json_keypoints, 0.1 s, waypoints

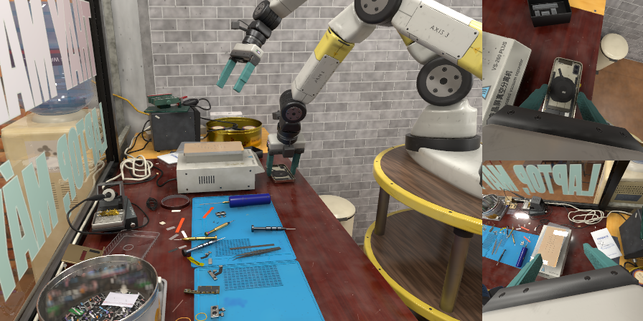R 587 -511 1046, 52 24 -82, 42 -91 0, 96. L 428 -419 774, 0 -41 -91, -100 0 0, 70. Camera 717 689 1221, -13 -93 -34, -99 14 -1
{"right": {"points": [523.8, -539.8, 1144.1, 562.2, -457.9, 1046.1, 611.2, -563.6, 1046.2]}, "left": {"points": [427.7, -370.2, 883.9, 382.3, -419.0, 774.3, 472.8, -419.0, 774.2]}}

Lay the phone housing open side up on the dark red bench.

{"right": {"points": [524.7, -541.1, 1144.3, 562.1, -458.0, 1046.9, 611.2, -563.6, 1045.4]}, "left": {"points": [427.6, -370.6, 877.6, 385.3, -419.6, 768.1, 469.8, -419.6, 768.0]}}
